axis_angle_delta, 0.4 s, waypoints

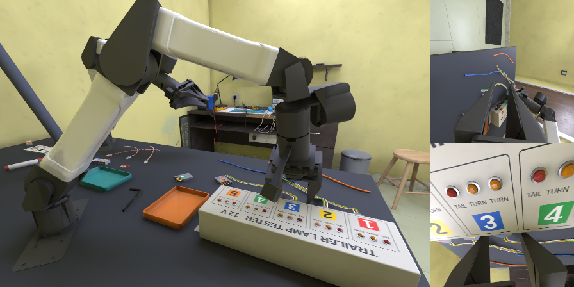R 516 -443 38, 27 15 -95, -70 71 -9, 49. L 464 0 206, 67 -52 -52, 24 -52 82, 25. Camera 254 -734 279, 31 91 -30, 95 -33 -2

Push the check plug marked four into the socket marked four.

right position: -0.2 2.0 2.6; rotation: 0.19 0.18 -0.97 2.3; gripper: 4.9
left position: 0.0 0.0 0.0; rotation: -0.58 -0.59 -0.57 0.1
